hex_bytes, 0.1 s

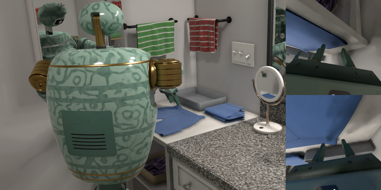R 134 607 1907, 38 89 26, -56 0 83, 52. L -104 613 1854, 43 74 52, -78 1 63, 52. Base. Camera 1508, -2 28 96, 100 7 0

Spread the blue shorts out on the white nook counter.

81280083480080080087D80F80681A800800800880800800800
